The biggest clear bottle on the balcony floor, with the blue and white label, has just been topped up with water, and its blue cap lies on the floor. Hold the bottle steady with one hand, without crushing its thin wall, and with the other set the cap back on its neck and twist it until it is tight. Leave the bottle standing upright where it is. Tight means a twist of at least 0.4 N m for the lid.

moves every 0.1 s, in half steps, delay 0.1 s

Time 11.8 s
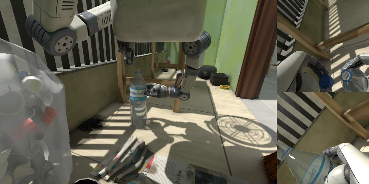C519 R501557416410500456456500590096t515488623i521606624m504606625r487607622l472604602e553502386 L492519414500600500498500400025t515475624i524435626m506434626r490458556l478458551e449496341

R490500494 L530510504t500488497m500507497e523512503
Li499506498
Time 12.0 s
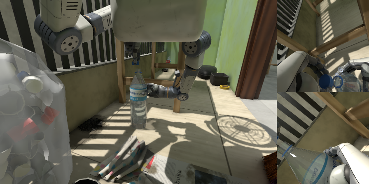C519 R499557415410500456456500590096t515488623i521606624m504606625r487607622l472604602e553502385 L498520415499600500489500401025t515475624i524435626m506434626r490457556l478458551e452496343

hold
hold
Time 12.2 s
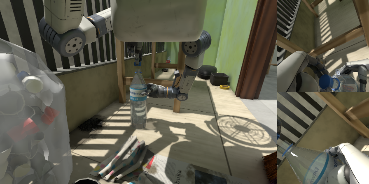C519 R499557414410500456456500590096t515488623i521606624m504606625r487607622l472604602e553502385 L500521415499600500489500401026t515476624i523436625m506435625r490457556l478458551e453497344

Rt500510501i500490501m500489500r500489500l500492504
Rt500512501i500488501m500488500r500488500l500491505
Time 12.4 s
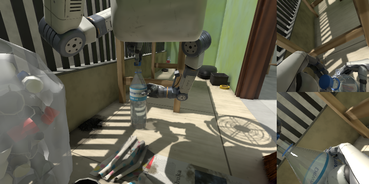C519 R499557414410500456456500590096t515488623i521606624m504606625r487607622l472604602e553502385 L499521415500600500489500401026t515476624i524436625m506435625r490457556l478458551e453497344

Rt500513501i500486501m500488500r500489500
Rt500502500i500501500m500501500r500495500l501496502
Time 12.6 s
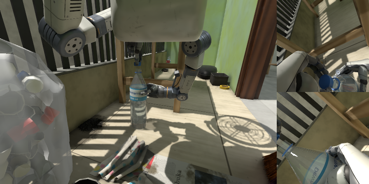C519 R499557414410500456456500590086t515496624i521597626m504598625r488598622l472598605e553502385 L499521415500600500489500401026t515476624i524436625m506435625r490457556l478458551e453497343

Rt500506502i500499501m500501500
R500500500t500514502i500496501m500499500r500499500
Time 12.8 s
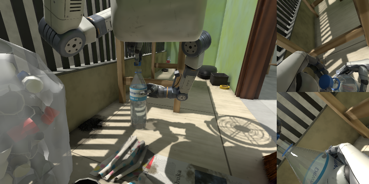C519 R499557414410500456456500590082t515498624i521594625m504595625r488595622l472596607e553502385 L499521415500600500489500401026t515476624i524436625m506435625r490457556l478458551e453497343

Rt500518502i500492501m500497500r500498500
Rm500497500r500497500
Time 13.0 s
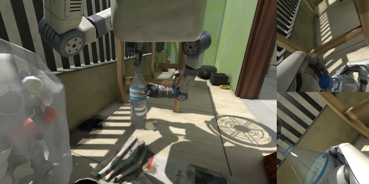C519 R499557414410500456456500590082t515499625i521595626m504596625r488595622l473595607e553502385 L499521415500600500489500401026t515476624i524436625m506435625r490457556l478458551e453497343

Rt500516500i500492501m500496500l500498501
Rr500496500
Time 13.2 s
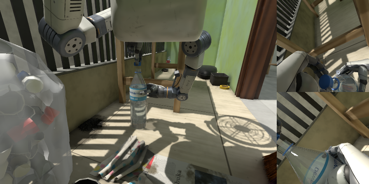C519 R499557414410500456456500590080t515500625i521595626m504595625r488595622l473595607e553502385 L499521415500600500489500401026t515476624i524436625m506435625r490457556l478458551e453497343

Ri500492501
Rr500496500l500498501
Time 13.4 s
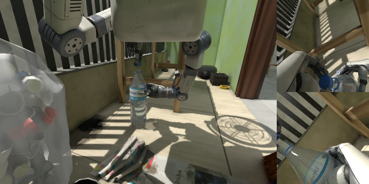C519 R499557414410500456456500590078t516502625i521594626m504594625r487594621l472594607e553502385 L499521415500600500489500401026t515476624i524436625m506435625r490457556l478458551e453497343

Rm500498500
hold
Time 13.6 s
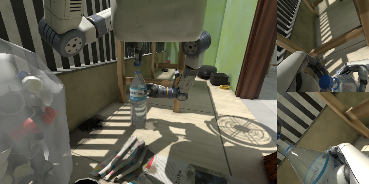C519 R499557414410500456456500590077t516502625i521593626m504594625r487593621l472594608e553502385 L499521415500600500489500401026t515476624i524436625m506435625r490457556l478458551e453497343

Rr500496500
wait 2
L503504501
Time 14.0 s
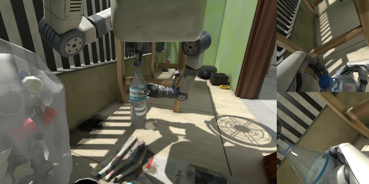C519 R499557414410500456456500590077t515502625i521593626m504594625r487593621l472593608e553502385 L499521415500600500489500401026t515476624i524436625m506435625r490457556l478458551e453497343

L504508502
L504512502
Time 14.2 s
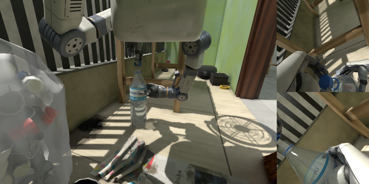C519 R499557414410500456456500590077t515502625i521593626m504594625r487593621l472593608e553502385 L500521415500600500489500401026t515476624i524436625m506435625r490457556l478458551e453497343

L503516501
L500516500
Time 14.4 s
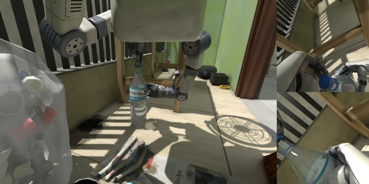C519 R499557414410500456456500590077t515502625i521593626m504594625r487593621l472593608e553502385 L500522415500600500489500401026t515476624i524436625m506435625r490457556l478458551e453497343

L500514500
L500512500
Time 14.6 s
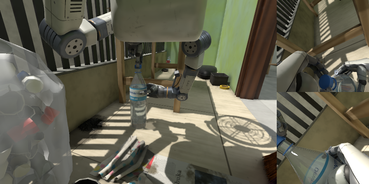C519 R499557414410500456456500590077t515502625i521593626m504594625r487593621l472593608e553502385 L500524415500600500489500401026t515476624i524436625m506435625r490457556l478458551e454498343

L500512500
Rt499515500 L500512500
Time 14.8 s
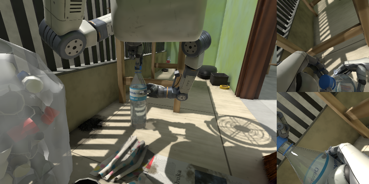C519 R499557414410500456456500590077t515502625i521593626m504594625r487593621l472593608e553502385 L500526415500600500489500401026t515476624i524436625m506435625r490457556l478458551e454498342

L500510500500504500500e508510491
Rr501496501 L500506500500518500500
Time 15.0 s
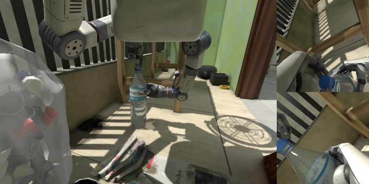C519 R499557414410500456456500590077t515502625i521593626m504594625r487593621l472593608e553502385 L500527415500600500489500401026t515476624i524436625m506435625r490457556l478458551e454499342

L499502498500536500500
Rt499514501 L499502498499560498500t501485496i499506498
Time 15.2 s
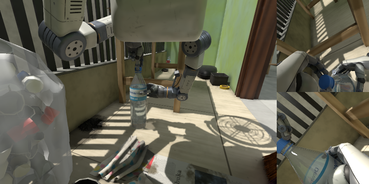C519 R499557414410500456456500590077t515502625i521593626m504594625r488593622l472593608e553502385 L500527415500600500479500402026t515476624i524436625m506435625r490457556l478458551e454499341

Rr500497500 L502502499499580498500t501483496i499507498m501507498
L500500500500588500500t501481495i499508498m500508497
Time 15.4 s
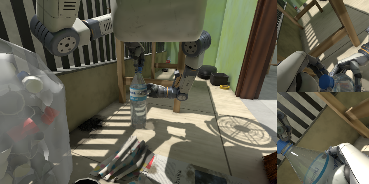C519 R499557414410500456456500590077t515501625i521593626m504594625r488592622l472593608e553502385 L500527415500600500455500411025t515476624i524436625m506435625r490457556l478458551e450496341

L499500498500590500500
L499500498499590498500m500508497
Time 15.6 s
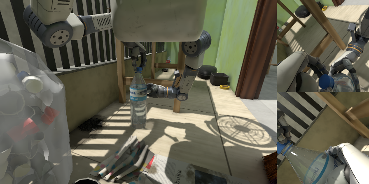C519 R499557414410500456456500590077t515501625i521593626m504594625r488593622l472593608e553502385 L501528415499600500428499431025t516476624i524436625m506435625r490457556l478458551e445491344

L501500497499586498500
L502498499500570500500
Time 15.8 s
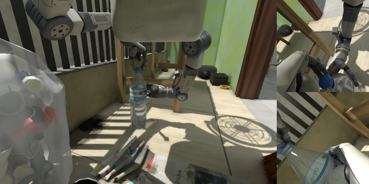C519 R499557414410500456456500590077t515501625i521593626m504594625r488593622l472593608e553502385 L501528415500600500413499451025t516476624i524436625m506435625r490457556l478458551e444486348

L502498499502550499500
L500498500502526499500t500485496i498507498m500507498
